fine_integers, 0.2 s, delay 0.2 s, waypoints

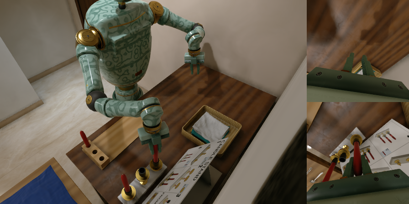R 620 -357 195, 19 -10 -98, 49 87 1, 20. L 437 206 179, 19 1 -98, 87 46 18, 24. Base. Camera 897 -651 897, -48 50 -72, 74 67 -2
61973,-35662,19518,7455,28370,-688,2005,43728,20569,17888,15447,25407,1606,2428,0,0,0

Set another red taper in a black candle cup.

61907,-35650,18829,7371,28394,-700,1317,43787,20518,17936,15449,25410,1609,2428,7,31,4
